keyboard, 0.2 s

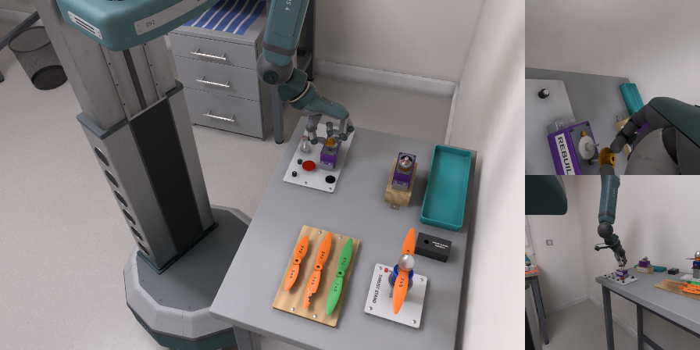R 109 775 776, 4 96 -26, 100 -2 9, 9, tips 18 29 107, 18 63 108, 6 44 63. Base. Camera 844, -5 75 66, 100 6 0

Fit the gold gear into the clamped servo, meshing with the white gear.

> f2 x9
